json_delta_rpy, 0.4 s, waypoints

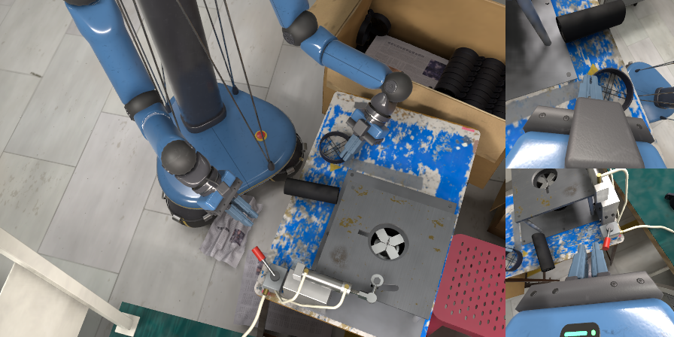R 615 -136 924, 62 35 -71, 49 -87 0, 12. L 545 192 792, 12 -70 -71, -99 -17 0, 2. Camera 1080 -265 2092, -43 15 -89, 49 86 -9

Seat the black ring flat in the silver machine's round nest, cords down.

{"right": {"position": {"x": 0.0, "y": 0.0, "z": -0.1}}, "left": {"position": {"x": 5.2, "y": -1.1, "z": 22.5}, "rotation": {"roll": 0.0, "pitch": 0.0, "yaw": 2.6}, "grip": 0.00}}
